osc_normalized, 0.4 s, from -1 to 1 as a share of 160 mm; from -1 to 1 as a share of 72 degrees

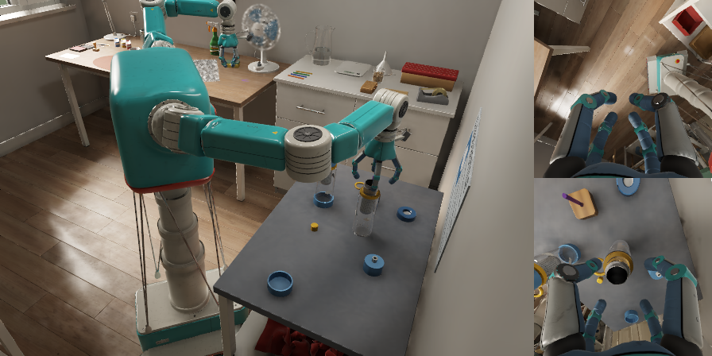R 529 -379 208, 0 -1 -100, -52 -85 1, 78, tips 0 -46 123, 46 0 123, 0 45 123, -45 0 123. L 325 480 262, -1 0 -100, 57 -82 -1, 28, tips 0 21 123, 21 0 123, 0 -20 123, -20 0 123. Base. Camera -20 -1099 810, 26 77 -58, 95 -31 1

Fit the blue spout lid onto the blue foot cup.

[-0.148, -0.443, 0.013, 0.006, 0.002, 0.131, -0.24, 0.000, 0.000, 0.000, 0.000, 0.000, 0.000, 0.000, 0.000, 0.000, 0.000, 0.000, 0.000, 0.000, 0.000, 0.000, 0.000, 0.000, 0.000, 0.56, 0.000, 0.000, 0.000, 0.000, 0.000, 0.000, 0.000, 0.000, 0.000, 0.000, 0.000, 0.000, 0.000, 0.000, 0.000]
